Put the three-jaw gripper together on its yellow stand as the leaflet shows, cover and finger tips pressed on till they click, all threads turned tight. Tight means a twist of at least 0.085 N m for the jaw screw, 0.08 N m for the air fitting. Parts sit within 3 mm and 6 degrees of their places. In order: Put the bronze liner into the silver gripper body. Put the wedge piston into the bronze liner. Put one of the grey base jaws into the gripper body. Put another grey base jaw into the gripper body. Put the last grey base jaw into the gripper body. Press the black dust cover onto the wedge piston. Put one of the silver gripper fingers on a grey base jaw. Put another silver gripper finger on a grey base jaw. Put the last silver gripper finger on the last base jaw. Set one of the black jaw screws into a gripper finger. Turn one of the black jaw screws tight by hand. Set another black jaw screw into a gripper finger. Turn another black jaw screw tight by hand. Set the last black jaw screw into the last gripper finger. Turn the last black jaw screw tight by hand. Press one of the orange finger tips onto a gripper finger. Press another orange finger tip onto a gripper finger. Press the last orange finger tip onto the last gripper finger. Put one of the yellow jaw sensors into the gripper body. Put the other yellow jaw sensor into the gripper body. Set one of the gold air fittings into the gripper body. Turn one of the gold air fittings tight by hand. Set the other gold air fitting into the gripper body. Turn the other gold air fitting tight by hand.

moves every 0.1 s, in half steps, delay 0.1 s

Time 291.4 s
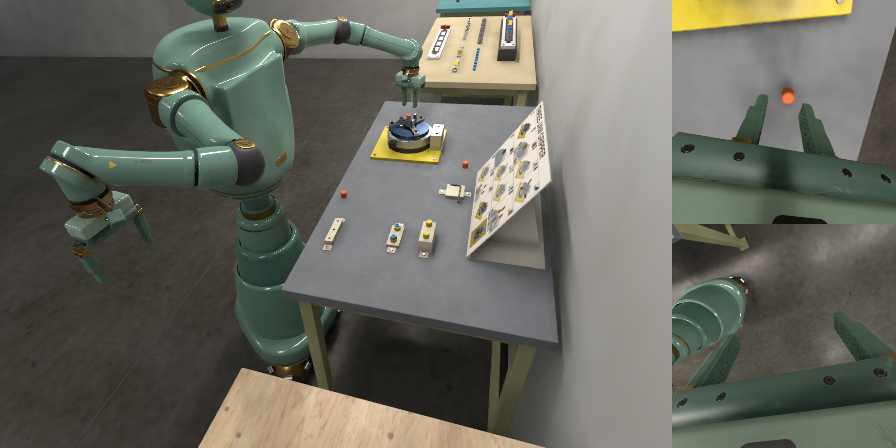C539 R381639400500600500455500411110e443606430 L560688662499600499419500559038e493607659

hold
hold
hold
L500528497501500499500
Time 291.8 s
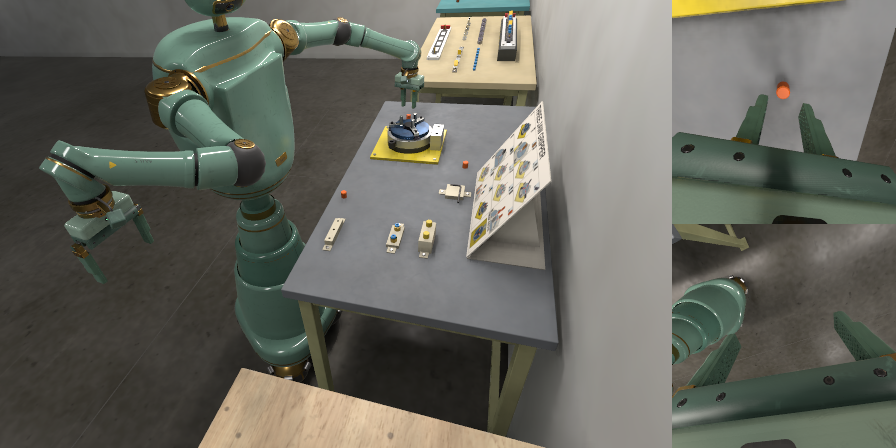C539 R381639400500600500455500411110e443606430 L560689664499600499419500559038e493608658

L500554494
L498554496501500499500
L499540499
L499524499
